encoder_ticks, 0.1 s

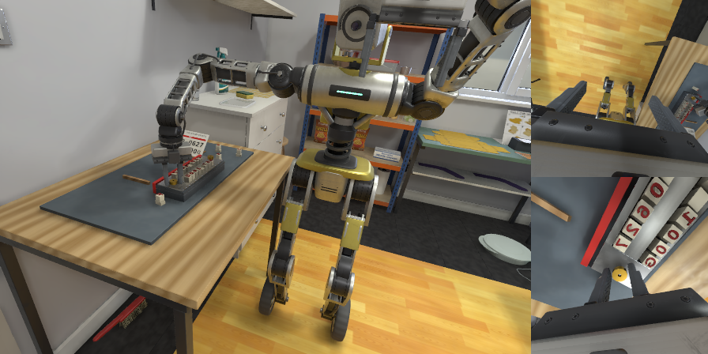R joints 29 93 -52 105 -93 67 149, 323 -475 67, 0 0 -100, -70 71 0, 30. L joints 141 11 -121 63 141 -101 42, 458 83 464, 0 0 -100, 0 -100 0, 110. Torso joints 407. Base. Camera 1000 20 491, -87 -24 -43, -31 95 9
2376,3109,1461,3248,986,2811,3745,30,3656,2175,677,2763,3655,904,2531,110,407,0,0,2048

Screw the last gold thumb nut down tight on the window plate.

2371,3105,1467,3245,985,2813,3457,39,3656,2175,677,2763,3655,904,2531,110,406,0,0,2048
